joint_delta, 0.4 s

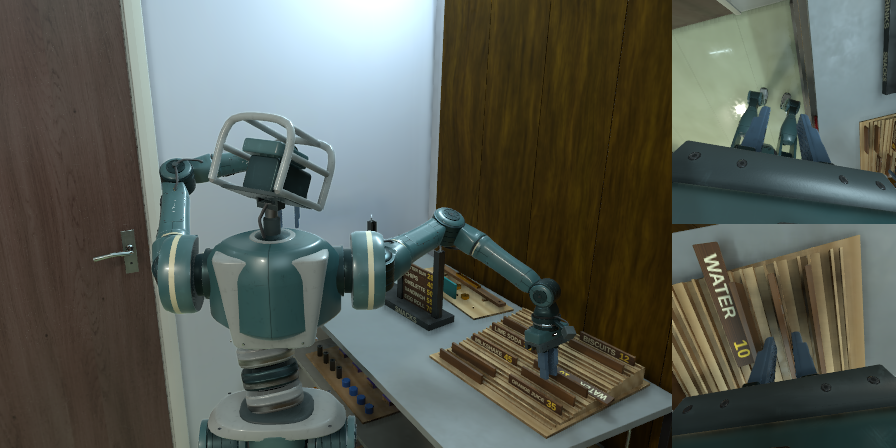R joints 97 39 108 96 83 57 19, 74 -673 75, -15 -9 -98, -50 86 0, 21. L joints 122 11 -94 83 -59 96 -107, 416 -10 369, 0 0 -100, 0 -100 0, 36. Torso joints 399. Base. Camera -1221 -121 918, 95 -2 -32, -2 -100 -1

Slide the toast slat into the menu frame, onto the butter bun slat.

R472517552479515467502479 B500500500
